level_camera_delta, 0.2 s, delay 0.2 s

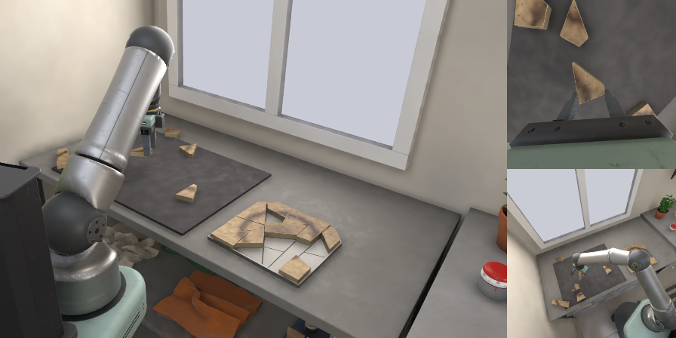R -282 607 1264, 0 100 1, 7 -1 100, 49. Base. Camera 685, 3 46 89, 100 -6 0

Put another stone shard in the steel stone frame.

R578499436499541500490 B500500500
